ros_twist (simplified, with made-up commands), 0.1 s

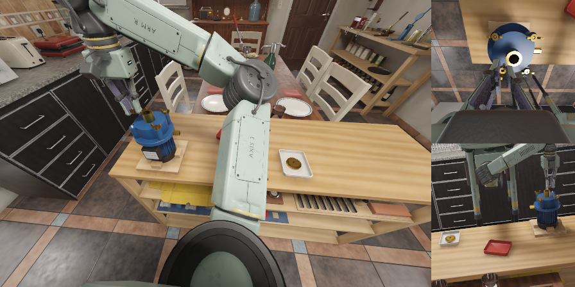R 584 283 255, -1 0 -100, 0 -100 0, 11. Base. Head 5 47. Camera 235 7 491, 68 6 -73, 9 -100 0

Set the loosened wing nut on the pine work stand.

twist: {linear: {x: 0.215, y: -0.173, z: -0.014}, angular: {x: 0.01, y: 0.01, z: -0.70}}
gripper: {position: 0.000}
cmd_vel: {linear: {x: 0.000, y: 0.000}, angular: {z: 0.00}}
head: {pan: 0.00, tilt: 0.00}
